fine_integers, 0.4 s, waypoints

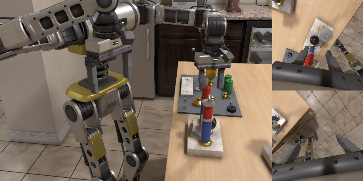R 394 -320 366, 0 0 -100, 0 -100 0, 110. L 497 51 240, 0 0 -100, -71 -71 0, 53. Camera 886 -790 668, -59 68 -44, 76 65 -3
39356,-32021,36633,-31406,7,6,11000,49724,5125,23951,29027,-12014,53,5290

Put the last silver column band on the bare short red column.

39351,-32020,36635,-31411,6,2,11000,40217,18503,20929,30485,-7672,-170,5790
